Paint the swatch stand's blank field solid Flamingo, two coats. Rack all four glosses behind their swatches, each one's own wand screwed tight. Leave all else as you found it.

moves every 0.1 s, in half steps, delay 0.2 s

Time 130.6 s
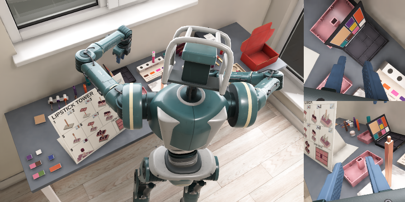C552 R526795503405530506506500600037e640749468 L455790540483598510551500586029e426725471

B477540498
B477540498
B477540498
B477539498
B477538498
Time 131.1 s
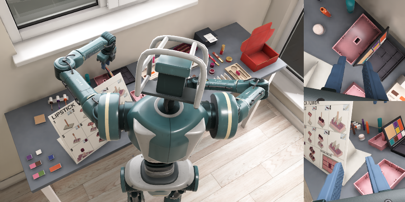C552 R508795492405530506507500600037e620749454 L437790529483598510552500586029e405725459

B478536498
B480534499
B481534499
B482532498
B483529498
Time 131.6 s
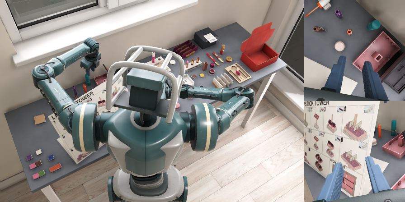C552 R488795479405530507507500600037e601749442 L417790516483598510552500585029e387725447

B484526499
B485524499
B487521499
B489519499
B491516499
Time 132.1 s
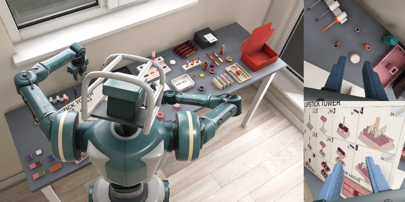C552 R475795471405530508508500600037e588749433 L405790509483598511553500585029e373725439

B493512499
B495509500
B497505500
hold
hold
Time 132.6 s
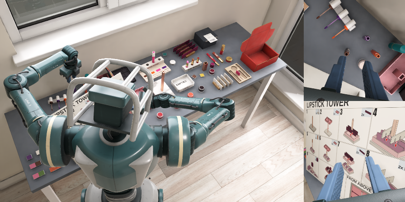C552 R469795467405530508508500600037e582749429 L398790505483598511553500585029e367725436

hold
hold
hold
L499514507500500500507
L497530517
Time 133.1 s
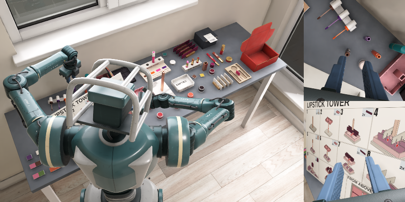C552 R469795467405530508508500600037e582749429 L398790505483598511553500585029e368725436

L495548528
L491560535
L491566538
L492564537
L495552531
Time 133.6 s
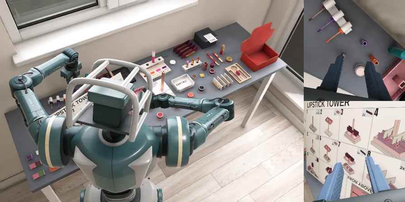C552 R469795467405530508508500600037e582749429 L397803512483598510553500585036e374731441

L495536523
L497518511
hold
L500500500500498500500
hold
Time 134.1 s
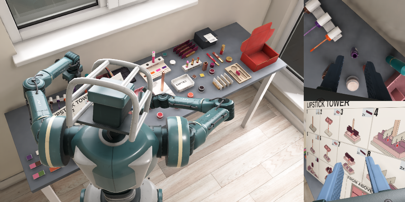C552 R469795467405530508508500600037e582749429 L396811517483598510553500585036e381737443

hold
L499518501
L494536503501500501500
L493548504
L492550506
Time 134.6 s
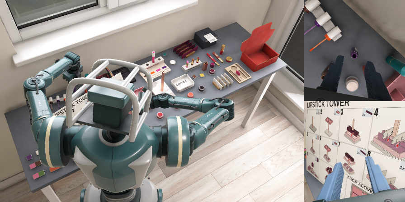C552 R469795467405530508508500600037e582749429 L395814517483598510552500585036e382739444

L493540504
L496528501
L499514501e499514496
Le496508499
hold
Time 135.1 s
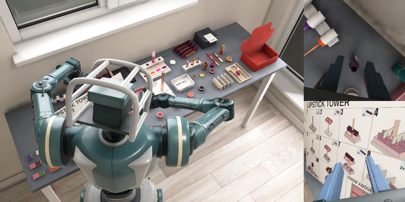C552 R469795467405530508508500600037e582749429 L394824518483598510552500585036e386745444

hold
L499502499
hold
hold
L499502499
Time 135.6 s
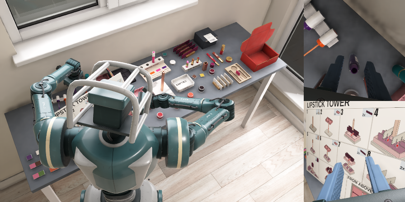C552 R469795467405530508508500600037e582749429 L394824518483598510552500585036e385745444

hold
hold
hold
L500500500500500500464
hold
hold
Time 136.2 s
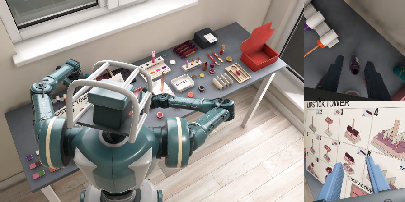C552 R469795467405530508508500600037e582749429 L393824518483598510552500585030e385745444

hold
hold
hold
L500490500
L500472500501498499500
L504456496501486496500
